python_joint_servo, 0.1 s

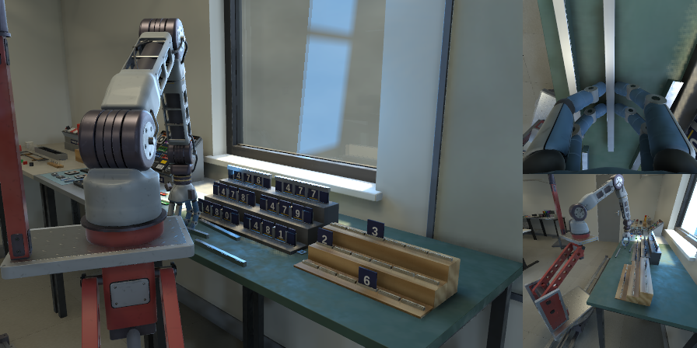R joints 21 53 108 1 20 36, 704 -187 15, 0 1 -100, 53 -85 -1, 9, tips 19 -11 147, 18 13 147, -18 13 147, -18 -12 147. Torso joints 522. Base. Camera -746 -1 516, 93 -29 -22, -30 -95 0
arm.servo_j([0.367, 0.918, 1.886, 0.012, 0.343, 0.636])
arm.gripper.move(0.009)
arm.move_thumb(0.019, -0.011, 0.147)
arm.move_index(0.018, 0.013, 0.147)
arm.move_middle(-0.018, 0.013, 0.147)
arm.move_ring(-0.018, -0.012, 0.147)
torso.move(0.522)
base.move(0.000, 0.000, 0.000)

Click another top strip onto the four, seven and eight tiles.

arm.servo_j([0.367, 0.918, 1.885, 0.009, 0.345, 0.640])
arm.gripper.move(0.000)
arm.move_thumb(0.019, -0.006, 0.144)
arm.move_index(0.018, 0.006, 0.144)
arm.move_middle(-0.018, 0.006, 0.144)
arm.move_ring(-0.018, -0.005, 0.144)
